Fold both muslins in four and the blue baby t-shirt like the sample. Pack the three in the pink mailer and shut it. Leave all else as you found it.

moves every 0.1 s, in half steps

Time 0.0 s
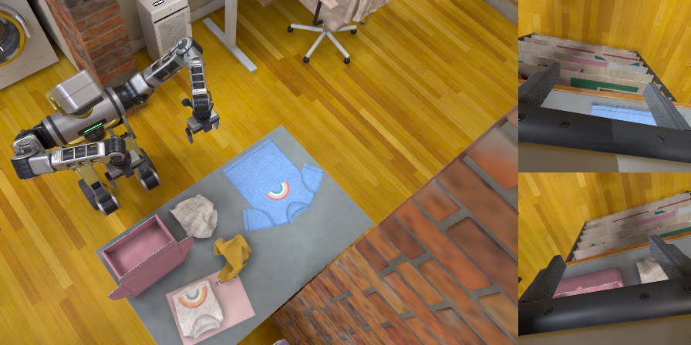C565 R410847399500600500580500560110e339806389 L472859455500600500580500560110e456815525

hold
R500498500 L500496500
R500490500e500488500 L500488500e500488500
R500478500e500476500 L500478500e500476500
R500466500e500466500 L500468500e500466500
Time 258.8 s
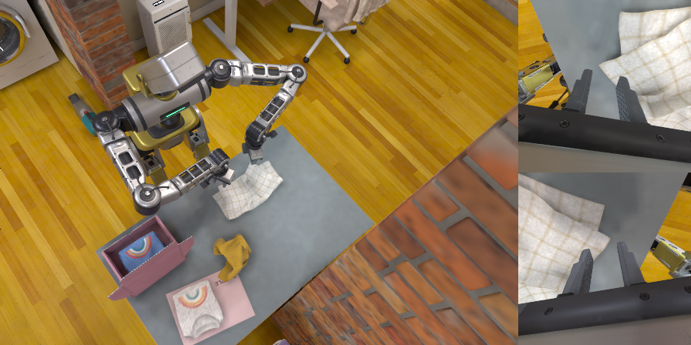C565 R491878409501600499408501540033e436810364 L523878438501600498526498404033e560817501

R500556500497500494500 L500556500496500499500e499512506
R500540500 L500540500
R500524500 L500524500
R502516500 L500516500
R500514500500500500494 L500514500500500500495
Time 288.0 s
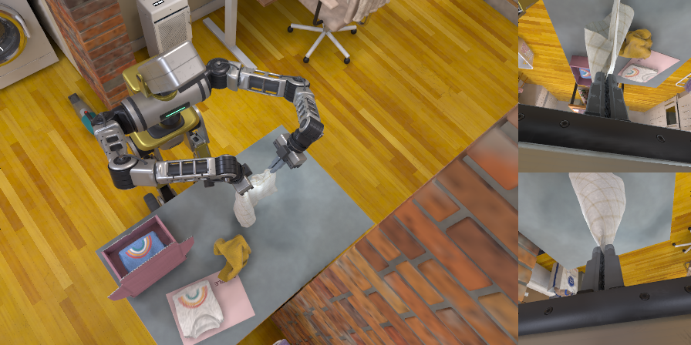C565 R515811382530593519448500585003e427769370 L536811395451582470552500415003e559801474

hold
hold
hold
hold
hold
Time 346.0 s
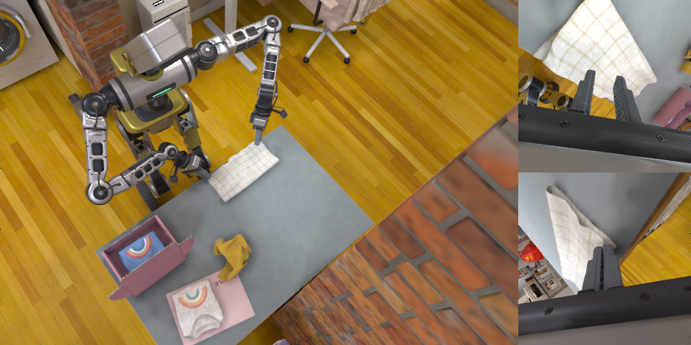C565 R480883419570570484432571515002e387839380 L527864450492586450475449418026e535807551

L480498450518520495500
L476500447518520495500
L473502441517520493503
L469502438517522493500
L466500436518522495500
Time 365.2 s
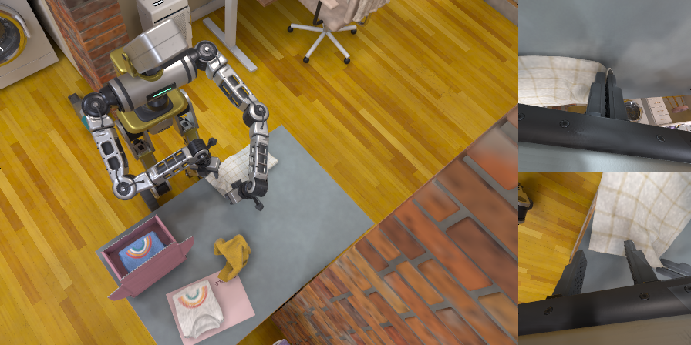C565 R481877417516599497597483483050e410841387 L499881398451586517429472435002e523826460

R498526500
R500528500
R500526500
R500520500
R500516500
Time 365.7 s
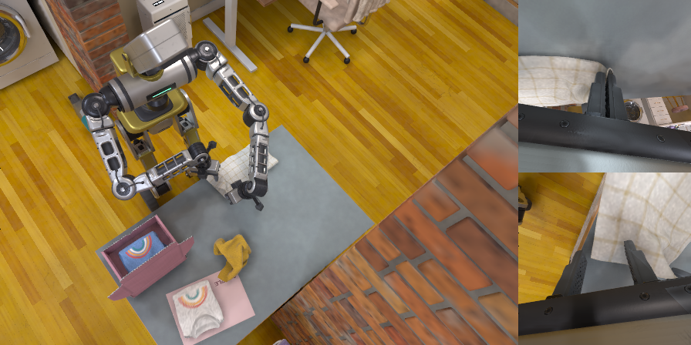C565 R480883417517599497597483483050e408844388 L499881398451586517429472435002e523826460

R500512498
R500510498
hold
hold
hold
hold
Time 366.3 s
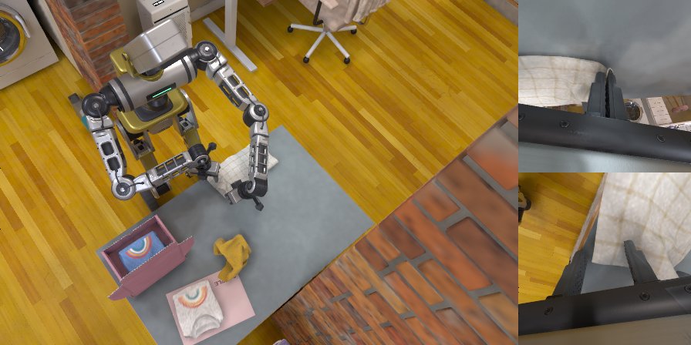C565 R480885417516599497597483483050e407845388 L499881398451586517429472435002e523826460

R504500501500500500494
R506502501500500500488
R506502499
R506500497500500500492
R508500497
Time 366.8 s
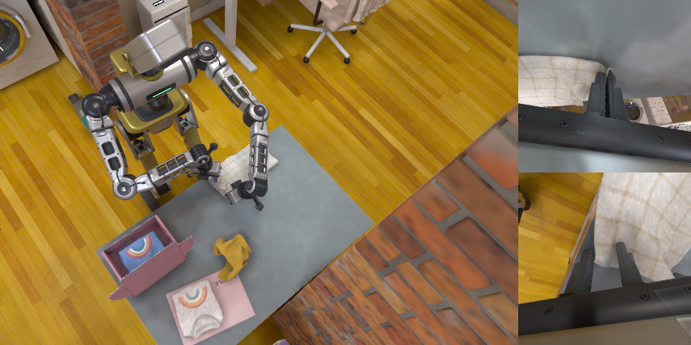C565 R482886417516599497597483483030e408845389 L499881398451586517429472435002e523826460

R506502499500500498495
R506502499
R506502499500500500494
R508500497
R506500499500500500493
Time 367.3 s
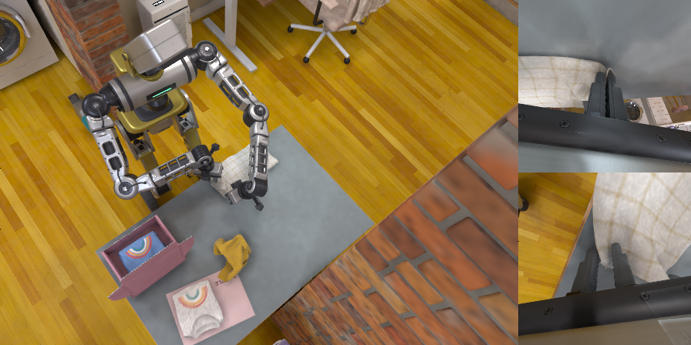C565 R484886416517599497597483483012e409845389 L499881398451586517429472435002e523826460

R506500499
R506502499500500500496
R506502497
R506502497500500500495
R506502499
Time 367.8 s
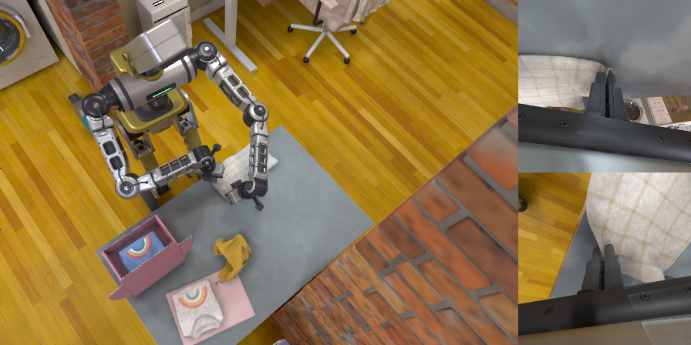C565 R485886416517599497597483483003e410845390 L499881398451586517429472435002e523826460

R506502499
hold
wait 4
R502500500
R502496500
R500494500
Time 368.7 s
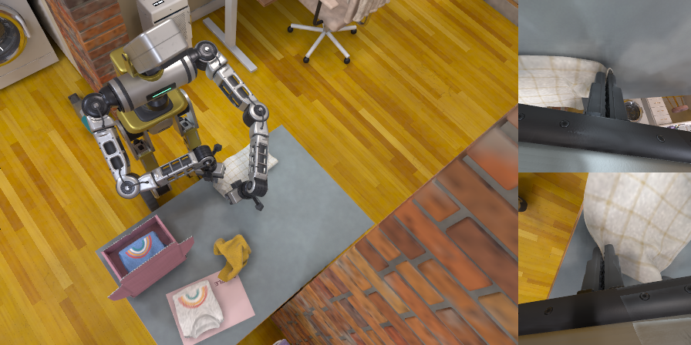C565 R486886416517599497597483483003e411845390 L499881398451586517429472435002e523826460

R500494500
hold
hold
hold
R500492500494490499500 L502492502501498496500
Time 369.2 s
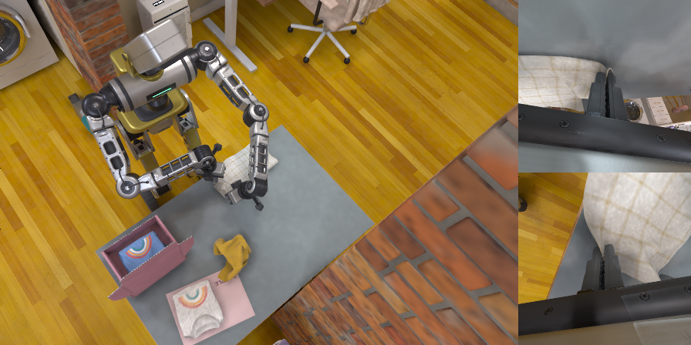C565 R486885416517598497597483484003e411844390 L499881398451586517429473435002e523826460

R502484502488480498500 L505486503503498491500
R502480502484474498500 L505484503504500489500
R502480502484474498500e509476491 L507484503506500489500
R502482502486474498500 L505484503506498489500
R504482499486476498500 L505484503504498489500
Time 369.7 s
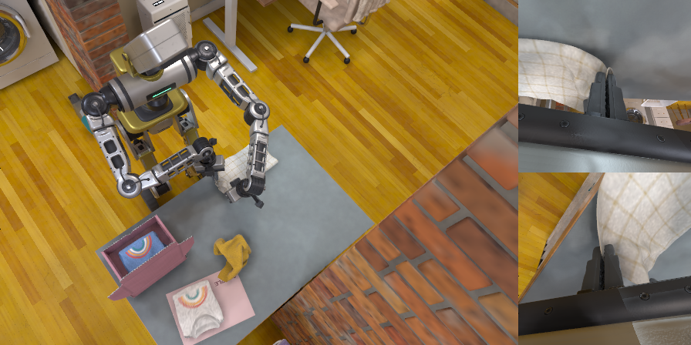C565 R486880416521597487598480510003e413839388 L500876399460589520428483433002e524823460

R504482501486476498500 L505484503504500489500
R502482502486474498500 L507482503504500489500
R502482502485474496500 L505482503506498489500
R502482500485476496500 L505484503507498491500
R502480502486476498500 L505484503505500491500
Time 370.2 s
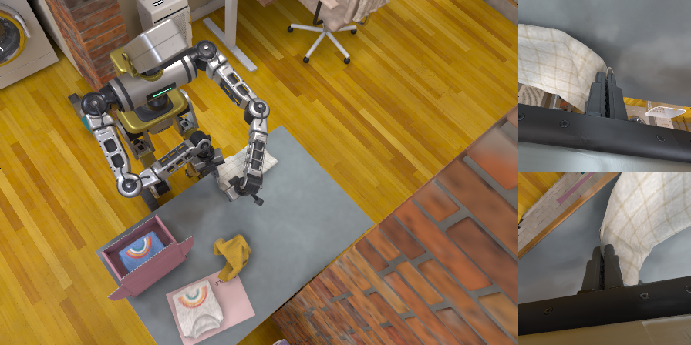C565 R487875416527594479592481535003e415835386 L502872400469592525427493432002e523819458

R502482502486474498500 L507484503504500489500
R502482502486474498500 L507484503504498489500
R502482500486476498500 L505484503506498489500e497476494
R502482502486476498500 L505484503506500489500e495478493
R502482502486474498500 L506482501504500489500
